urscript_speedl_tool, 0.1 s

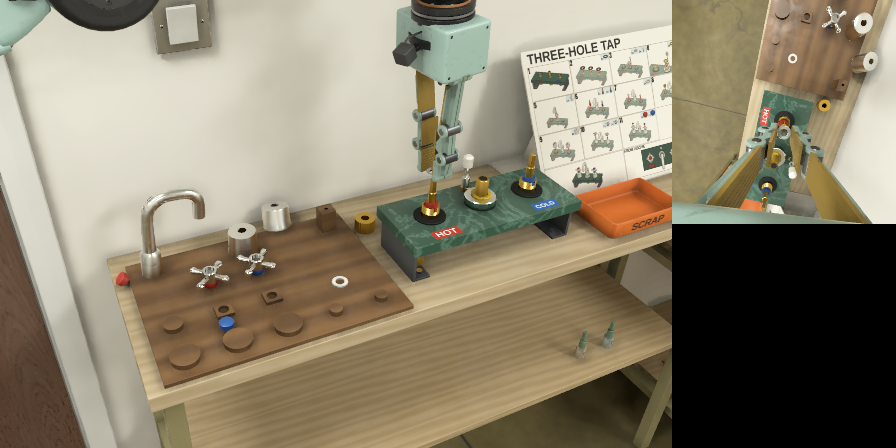R 162 539 949, 5 100 2, -52 0 86, 26. Camera 720, 0 57 82, 100 -1 0

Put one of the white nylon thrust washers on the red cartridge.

speedl(in_tool([0.002, 0.000, 0.031, 0.00, 0.00, 0.00]), a=5)
rq_move(234)
